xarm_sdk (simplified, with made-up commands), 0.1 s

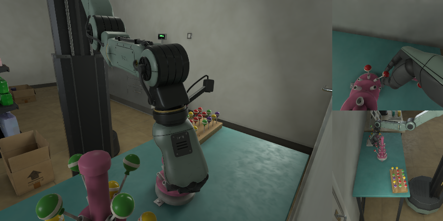R 726 22 120, -43 24 -87, 86 -19 -48, 11, tips 19 34 148, 21 74 150, 8 54 76, -14 51 68. Base. Camera 993 -219 418, -77 54 -35, 57 82 3
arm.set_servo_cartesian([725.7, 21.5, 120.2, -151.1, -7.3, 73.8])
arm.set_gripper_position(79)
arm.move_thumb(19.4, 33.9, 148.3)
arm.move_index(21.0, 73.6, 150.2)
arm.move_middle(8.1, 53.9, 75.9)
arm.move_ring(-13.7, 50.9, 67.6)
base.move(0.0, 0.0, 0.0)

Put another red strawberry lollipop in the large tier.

arm.set_servo_cartesian([722.7, 23.4, 115.6, -151.1, -7.3, 73.8])
arm.set_gripper_position(0)
arm.move_thumb(20.3, 43.4, 146.0)
arm.move_index(22.8, 64.1, 146.9)
arm.move_middle(8.1, 53.9, 75.8)
arm.move_ring(-13.7, 50.5, 68.3)
base.move(-0.1, 0.0, 0.0)
